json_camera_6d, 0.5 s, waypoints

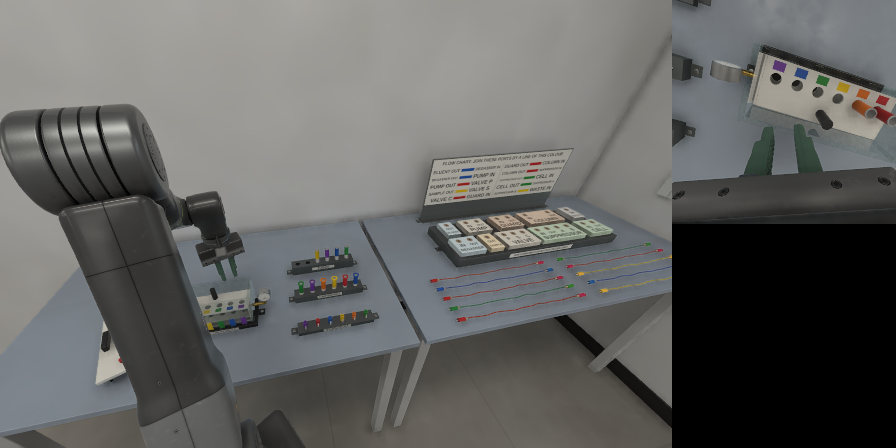R -315 147 747, 0 83 56, -82 31 -47, 21. Base. Camera 691, 0 -83 -56
{"arm": {"position": [-0.315, 0.147, 0.747], "rotation": [0.565, 0.461, -0.684, -0.825, 0.312, -0.471], "gripper": 0.021}, "base": [0.000, 0.000, 0.000]}

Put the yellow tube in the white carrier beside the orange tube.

{"arm": {"position": [-0.154, 0.087, 0.849], "rotation": [0.565, 0.461, -0.684, -0.825, 0.317, -0.468], "gripper": 0.021}, "base": [0.000, 0.000, 0.000]}
